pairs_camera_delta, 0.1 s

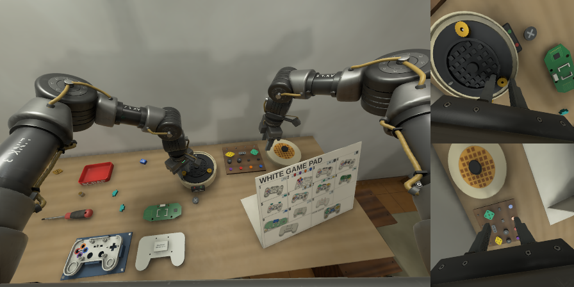R 224 -3 718, 2 65 76, 7 75 -65, 50. L -139 127 718, 1 66 75, -65 58 -49, 28. Base. Camera 700, -2 -65 -76

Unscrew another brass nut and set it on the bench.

R: position x=+0 y=+0 z=+0 rotation rx=+0.0 ry=+0.0 rz=+0.0 | L: position x=+0 y=+0 z=+0 rotation rx=+0.5 ry=+20.9 rz=+24.1
